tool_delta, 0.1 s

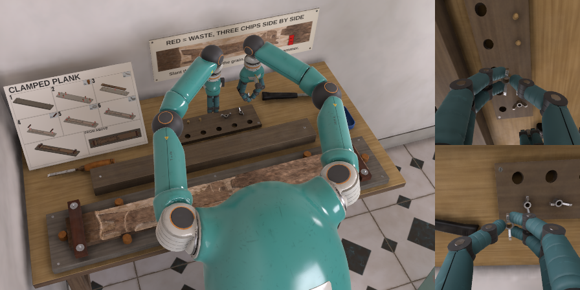R 127 1314 1334, 1 100 0, -95 1 -31, 4, tips 0 -11 145, 12 9 146, -12 10 147. L -14 1300 1263, -1 100 0, -11 0 99, 4, tips 0 11 145, 12 -9 146, -12 -10 147. Base. Camera 1376, 0 77 64, 100 0 0

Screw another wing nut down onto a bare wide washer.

R505496469500500500496t500511495i500492497m500491496 L526478470500500500496t500489495i500508497m500510496 B500500500
